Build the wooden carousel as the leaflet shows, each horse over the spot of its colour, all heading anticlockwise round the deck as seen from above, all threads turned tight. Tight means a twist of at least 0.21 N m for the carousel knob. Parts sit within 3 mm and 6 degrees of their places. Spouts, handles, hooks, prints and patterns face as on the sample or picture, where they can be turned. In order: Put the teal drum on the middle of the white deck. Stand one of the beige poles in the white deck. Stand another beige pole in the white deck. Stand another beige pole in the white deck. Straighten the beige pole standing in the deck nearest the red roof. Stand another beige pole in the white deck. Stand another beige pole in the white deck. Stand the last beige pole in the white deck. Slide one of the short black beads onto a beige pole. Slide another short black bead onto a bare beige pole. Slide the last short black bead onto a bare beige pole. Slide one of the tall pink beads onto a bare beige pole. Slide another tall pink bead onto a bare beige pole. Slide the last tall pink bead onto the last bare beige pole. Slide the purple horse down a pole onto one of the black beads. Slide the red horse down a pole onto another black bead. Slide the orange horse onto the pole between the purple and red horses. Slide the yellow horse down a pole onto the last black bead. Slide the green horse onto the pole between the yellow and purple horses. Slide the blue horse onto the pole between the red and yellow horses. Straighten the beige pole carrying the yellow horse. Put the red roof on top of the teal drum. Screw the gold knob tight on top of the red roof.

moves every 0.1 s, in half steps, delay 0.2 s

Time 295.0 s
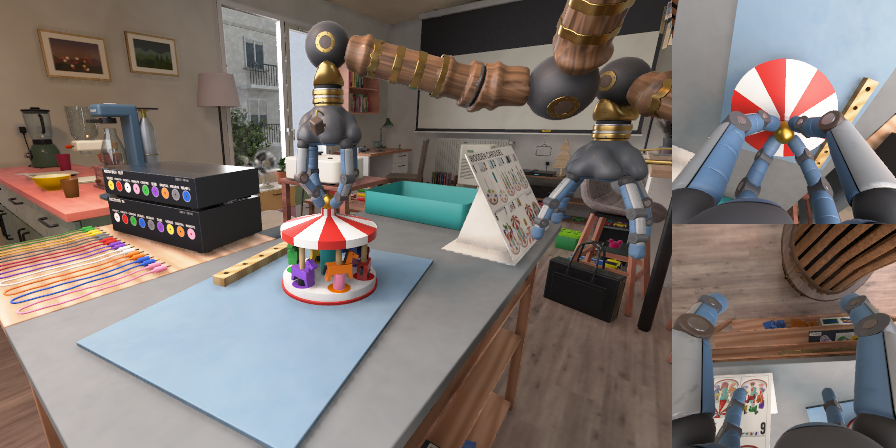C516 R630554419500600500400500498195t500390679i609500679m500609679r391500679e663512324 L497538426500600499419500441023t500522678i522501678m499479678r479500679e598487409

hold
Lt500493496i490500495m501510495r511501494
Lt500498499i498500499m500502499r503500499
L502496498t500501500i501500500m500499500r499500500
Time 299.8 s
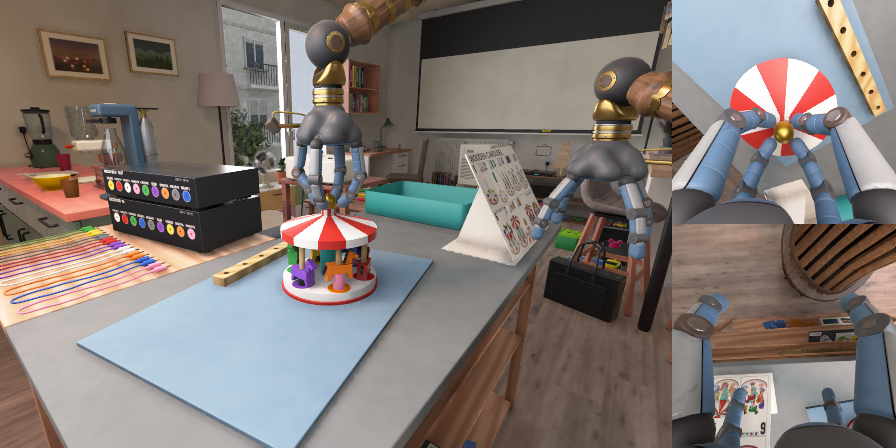C516 R630554419500600500400500498195t500390679i609500679m500609679r391500679e663512324 L497537426500600500405500531037t500528678i529500679m500471679r471500679e579407448

L502498498500498500500
hold
hold
Lt500499501i498500500m500501501r502500500
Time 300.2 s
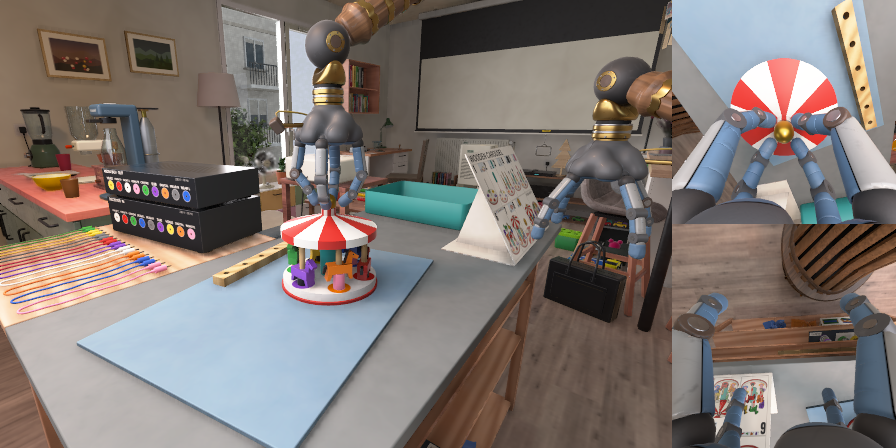C516 R630554419500600500400500498195t500390679i609500679m500609679r391500679e663512324 L497537426500600500402500519037t500528678i529500679m500471679r471500679e578406448

Lt500496501i494500500m500504501r505500500
Lt500496500m500505500r505500500
Lt500494500i494500500m500506500r506500500
Lt500494500i494500500m500507500r506500500
Li497500500m500506500r506500500
L504498498t500498498i496500498m500504498r503500498
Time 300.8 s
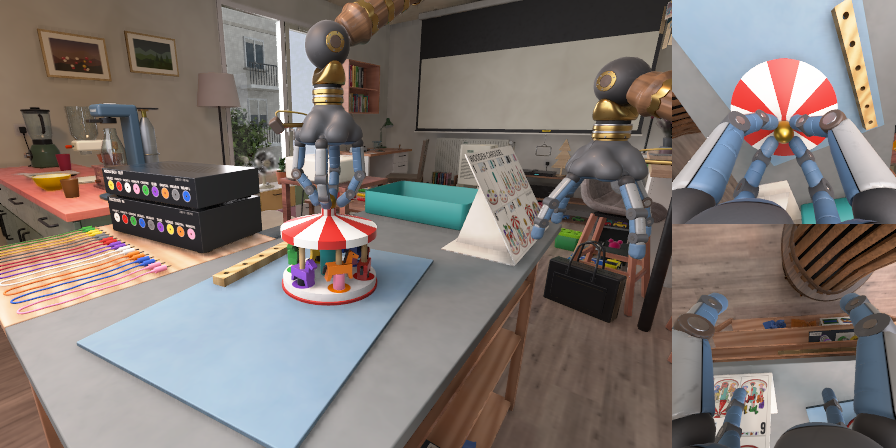C516 R630554419500600500400500498195t500390679i609500679m500609679r391500679e663512324 L497537426500600500402500520029t500524679i524500679m500475679r476500679e578406448

Lt500493496i489501494m500510494r510501494
Lt500489493i483500490m500516490r516500490
Lt500488494
L502496498500502500500r515500492
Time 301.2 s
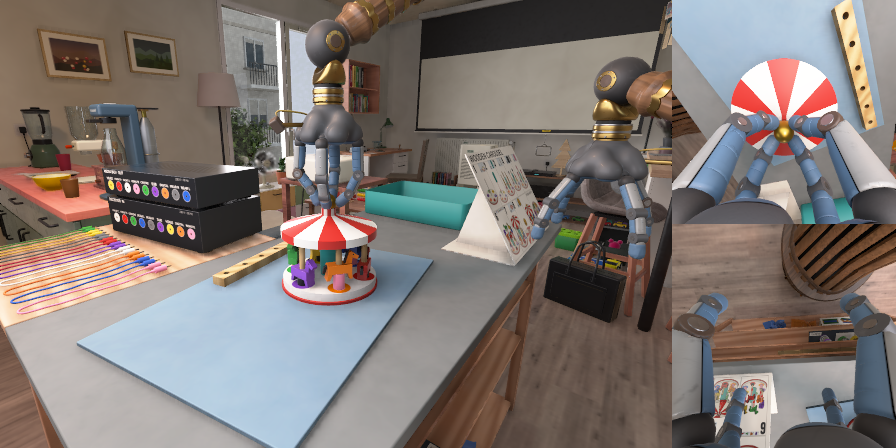C516 R630554419500600500400500498195t500390679i609500679m500609679r391500679e663512324 L497537426500600500402500520026t500523679i523500680m500478680r478500679e578406448

L502496498500522500500i485500492
L502496498500546500500e510514500
L504496498502570500500t500489494i484500492
L504498498502588500500t500487493i482500490m501517490r517501490e518532497
